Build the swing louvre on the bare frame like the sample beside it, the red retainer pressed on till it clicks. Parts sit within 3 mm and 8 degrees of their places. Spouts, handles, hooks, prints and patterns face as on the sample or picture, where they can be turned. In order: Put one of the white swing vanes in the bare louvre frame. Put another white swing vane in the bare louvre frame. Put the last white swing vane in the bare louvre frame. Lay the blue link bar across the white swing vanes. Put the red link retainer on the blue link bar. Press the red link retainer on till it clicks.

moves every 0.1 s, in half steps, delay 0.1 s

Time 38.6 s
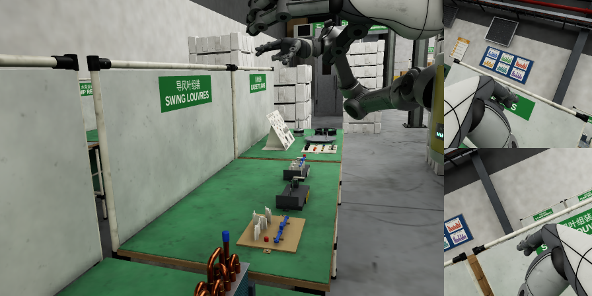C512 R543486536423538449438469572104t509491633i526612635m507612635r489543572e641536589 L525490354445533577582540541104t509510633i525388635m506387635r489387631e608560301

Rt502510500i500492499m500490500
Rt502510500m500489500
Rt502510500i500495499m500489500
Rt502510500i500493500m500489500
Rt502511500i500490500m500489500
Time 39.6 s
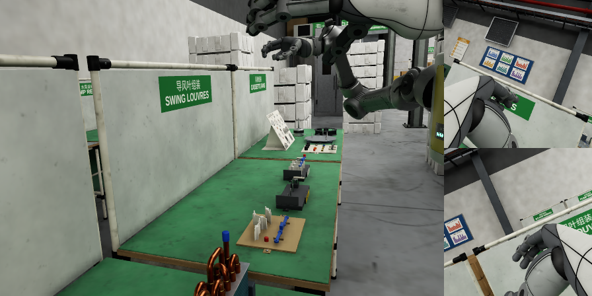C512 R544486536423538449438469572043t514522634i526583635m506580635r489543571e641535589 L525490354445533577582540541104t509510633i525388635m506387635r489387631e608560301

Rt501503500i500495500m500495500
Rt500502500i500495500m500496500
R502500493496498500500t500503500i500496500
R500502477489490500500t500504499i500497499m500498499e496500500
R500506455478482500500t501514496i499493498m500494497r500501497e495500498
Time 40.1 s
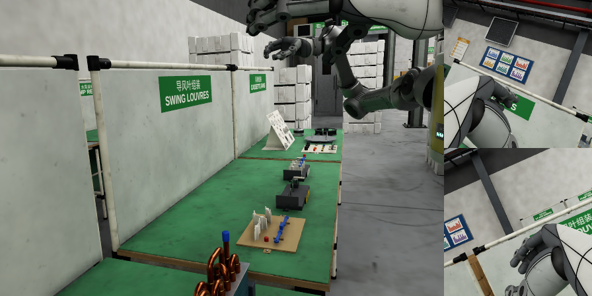C512 R544486536423538449437470572026t515529634i526572635m506570635r489543571e641535589 L525490354445533577582540541104t509510633i525388635m506387635r489387631e608560301

R501506435467472498500t500501500i500500501m501500500r500500501e496506500
R506506416453464495500t500503500i500498500m500498500r500500499e490508497
R511504401437456492500t500507498i499496499m500496499r500500498e490512495
R518496397421450485500t499496501i500501500m500502501r500500501e487514494
R524486401408448478500r500500502e484516493
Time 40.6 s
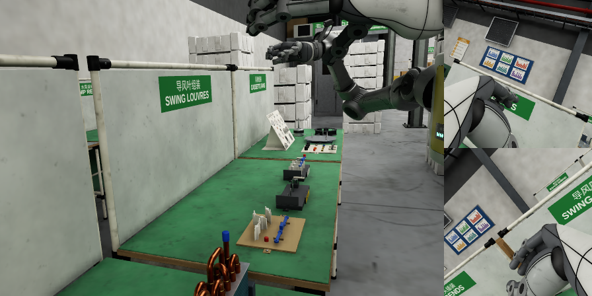C512 R545487517441518421420495559013t516537633i525567634m507567634r489544569e639536589 L525490354445533577582540541104t509510633i525388635m506387635r489387631e608560300

R525474415393446468500e484518493
R522464434379446459500e484520493
R508460465368448446500e481524490
R486464497359452434500e479526489
R458480529353456426500e478530487
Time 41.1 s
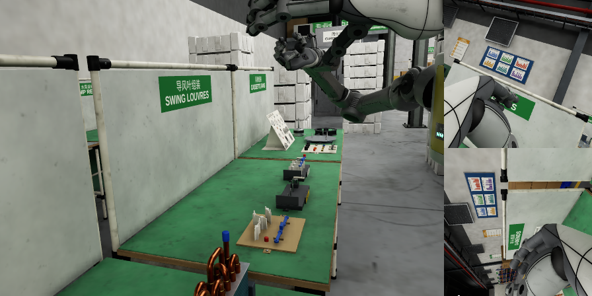C512 R550477497473445421415552493023t515531634i525569635m507570635r489544571e636540588 L525490354445533577582540541104t509510633i525388635m506387635r489387631e608560300

R428510558350464416500
R402552579348474411500
R388600586349486408500e483528489
R386650587354498406500e483520489
R399694582361510406500e486516491
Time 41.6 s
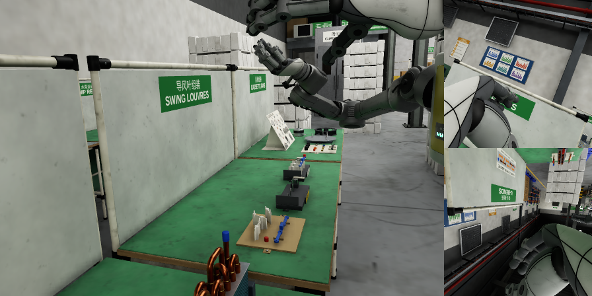C512 R528483515430429509464524410023t515531634i525570635m507570635r489544571e631547585 L525490354445533577582540541104t509510633i525388635m506387635r489387631e608560300

R424728570372522408500e488514492
R458748557386534411500e491512493
R495750547403544415500e492510495
R527738537422548421500e492508495
R550718530438550428500e492506497
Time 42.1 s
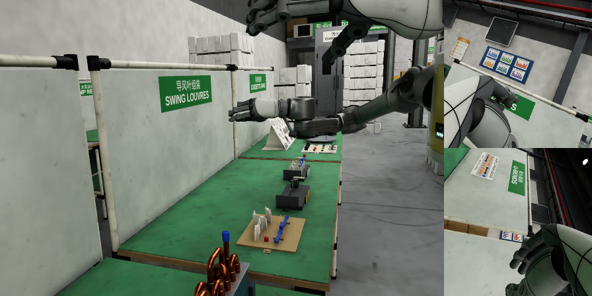C512 R511544534422533552438464430023t515531634i525570635m507570635r489544571e630551583 L525490354445533577582540541104t509510633i525388635m506387635r489387631e608560300

R567686523454548436500e492504497
R574654519466544446500e492502497
R570618514477538457500e492504497
R557586510485530467500e492504497
R541554506491520478500e492504497
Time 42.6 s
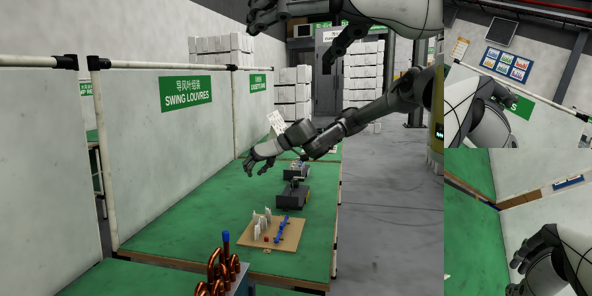C512 R528591540473582550405485474023t515531634i525570635m507570635r489544571e630553582 L525490354445533577582540541104t509510633i525388635m506387635r489387631e608560300

R523524504498510488500
R509508501
hold
hold
R503498501
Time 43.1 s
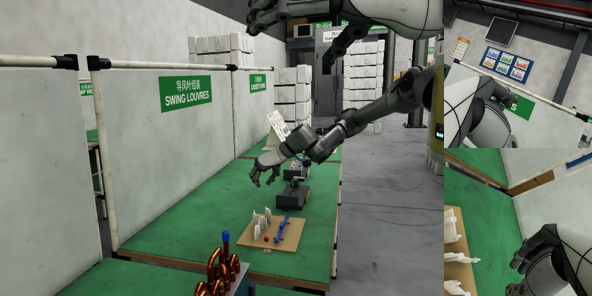C512 R534599540487586549402495483023t515531634i525570635m507570635r489544571e629553582 L525490354445533577582540541104t509510633i525388635m506387635r489387631e608560300

R506508500
R513528499504500500500
R519552499509500501500
R523572498511500500500
R523578498509500501500
R515568499e512536482
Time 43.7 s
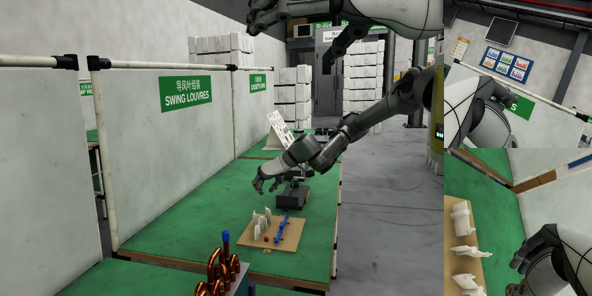C512 R537609540487583554402495483023t515531634i525570635m507570635r489544571e632560579 L525490354445533577582540541104t509510633i525388635m506387635r489387631e608560300

R508548499503500501500e506522487
R504522500
R502506499
hold
hold
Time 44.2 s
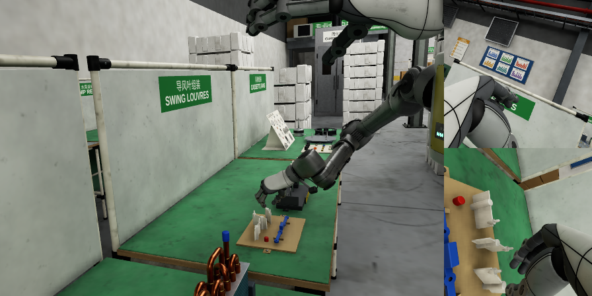C512 R539619540486582556402495483023t515531634i525570635m507570635r489544571e634565577 L525490354445533577582540541104t509510633i525388635m506387635r489387631e608560301

hold
hold
R501498502
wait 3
R500514500
R498532501
R501546502
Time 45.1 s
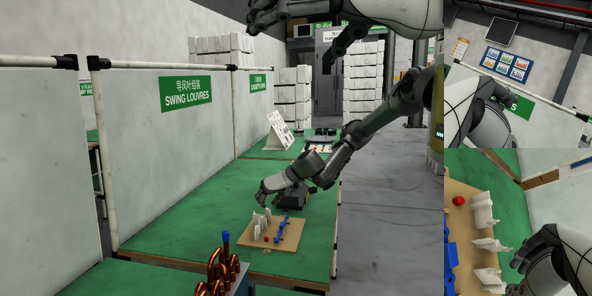C512 R539620540486582556402495483023t515531634i525570635m507570635r489544571e634565576 L525490354445533577582540541104t509510633i525388635m506387635r489387631e608560301

R503548501t500502500i500499500m500498500
R503542501t501505500i500496500m500495500
R503528501t500504499i500499499m500498499
R502514499t500501500i500499500m500499500
Rt500501500i500498500m500499500
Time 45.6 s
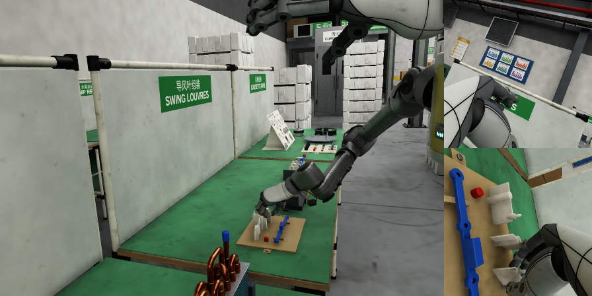C512 R538631541487582556402495483016t516535634i525567635m507567635r489544571e635571573 L525490354445533577582540541104t509510633i525388635m506387635r489387631e608560301

Rt500502500i500499500m500498500r500500499
Rt500499500m500499500r500499500
Rt500502500i500498500m500496500r500499500
Rt500503500m500495500r500500501
Ri500497501m500495500
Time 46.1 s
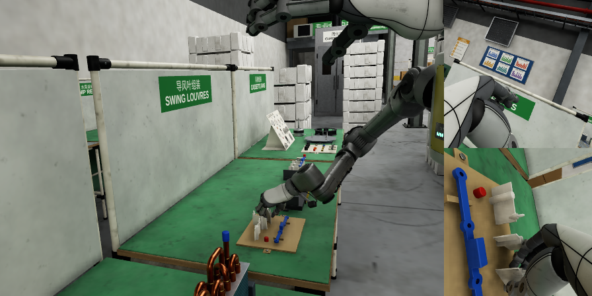C512 R538632540486582556402495483014t516535634i525566635m507565635r489543571e635571573 L525490354445533577582540541104t509510633i525388635m506387635r489387631e608560301

Rt500503500i500496500m500495500
Rt500503500i500495500m500495500
Ri500494500m500495500
Rt500503501i500495500
Rt500500501m500499500
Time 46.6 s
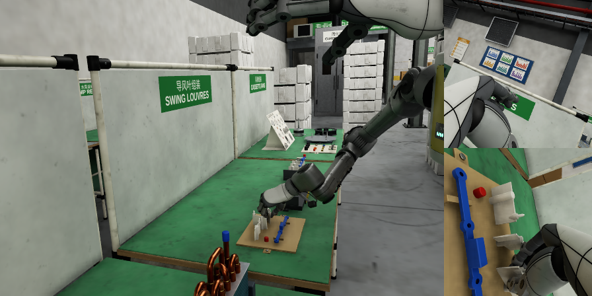C512 R538632540486582556402495483002t517540634i526560636m507557636r489543572e635571573 L525490354445533577582540541104t509510633i525388635m506387635r489387631e608560301

Rt500504499i500499499m500498499r500500499
Rt501508496i499498498m499496497r500500497
Rt501511495i499497498m499494497
R501496502t501510496r500500497
R503484501t501510497i499495499r500500497
